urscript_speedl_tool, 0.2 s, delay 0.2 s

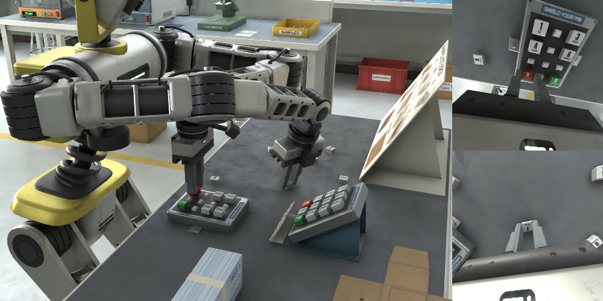R 140 569 1090, -17 96 24, 82 0 57, 20. L -72 541 1017, 0 100 0, -37 0 -93, 25. Base. Camera 588, 0 41 91, 100 1 0

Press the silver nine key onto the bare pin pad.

speedl(in_tool([0.000, 0.000, 0.000, 0.00, 0.00, 0.00]), a=5) # right
rq_move(255) # right
speedl(in_tool([0.083, -0.122, -0.036, 0.00, 0.00, -0.87]), a=5) # left
rq_move(172) # left
set_base([0.000, 0.000, 0.00])
